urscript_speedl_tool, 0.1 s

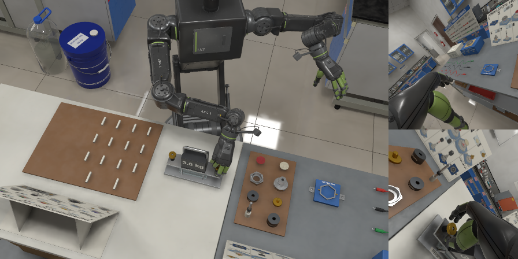R 124 1410 774, -27 96 3, -11 0 -99, 37, tips 14 21 124, 24 72 125, 6 73 125, -10 40 64, -22 40 56. L 552 1241 1029, 16 97 -20, -60 26 76, 96, tips 15 12 123, 21 -106 124, 4 -106 125, -13 -107 122, -28 -104 102. Base. Camera 1510, 1 83 56, 100 -2 0

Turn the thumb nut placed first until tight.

speedl(in_tool([-0.007, 0.003, -0.001, -0.16, -0.01, -0.55]), a=5) # right
rq_move(159) # right
set_thumb([0.000, 0.000, 0.000]) # right
set_index([0.000, 0.000, 0.000]) # right
set_middle([0.000, 0.000, 0.000]) # right
set_ring([0.000, 0.000, 0.000]) # right
set_little([0.000, 0.000, 0.000]) # right
speedl(in_tool([0.000, 0.000, 0.000, 0.00, 0.00, 0.00]), a=5) # left
rq_move(0) # left
set_thumb([0.000, 0.000, 0.000]) # left
set_index([0.000, 0.000, 0.000]) # left
set_middle([0.000, 0.000, 0.000]) # left
set_ring([0.000, 0.000, 0.000]) # left
set_little([0.000, 0.000, 0.000]) # left
set_base([-0.001, 0.000, -0.01])
